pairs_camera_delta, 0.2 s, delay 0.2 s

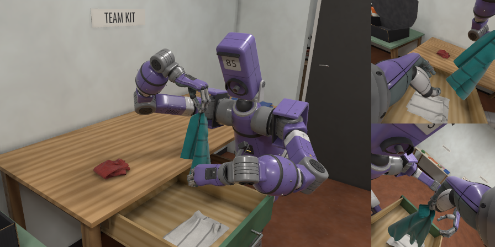R 59 -54 1171, 21 94 25, 91 -9 -41, 0, tips 12 41 125, 21 49 125, 3 52 126, -13 47 122. L 66 177 1065, 3 36 93, 100 5 -5, 41, tips 15 -19 124, 21 -75 125, 4 -75 125, -12 -76 122. Base. Camera 1491, 3 -94 -35

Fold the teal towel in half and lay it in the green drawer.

R: position x=+32 y=+6 z=-1 rotation rx=+0.4 ry=-12.5 rz=-4.6 thumb thumb_x=+8 thumb_y=+36 thumb_z=-19 index index_x=-2 index_y=-19 index_z=-10 middle middle_x=+2 middle_y=-14 middle_z=-7 ring ring_x=+0 ring_y=+1 ring_z=+0 | L: position x=-9 y=-29 z=-4 rotation rx=-0.8 ry=+10.5 rz=+3.5 grip=+1 thumb thumb_x=+0 thumb_y=+0 thumb_z=+0 index index_x=+0 index_y=+0 index_z=+0 middle middle_x=+0 middle_y=+0 middle_z=+0 ring ring_x=+0 ring_y=+0 ring_z=+0 | base forward=+0 left=+0 turn_left=+0.0
